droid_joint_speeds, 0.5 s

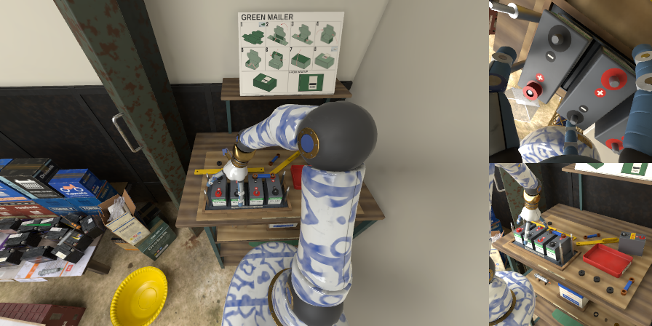R joints -3 19 18 116 16 42 96, 434 196 951, -2 29 -96, 2 -96 -30, 142, tips 0 -81 147, 77 45 144, -76 45 144. Torso joints 526. Base. Camera 19 148 1549, 67 -2 -74, -4 -100 0

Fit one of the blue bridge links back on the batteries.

[0.00, -0.04, 0.00, -0.02, 0.00, 0.05, 0.01, 0.00, 0.000, 0.000, 0.000, -0.008, -0.003, 0.004, 0.007, -0.006, 0.004, 0.000, 0.000, 0.000, 0.000]
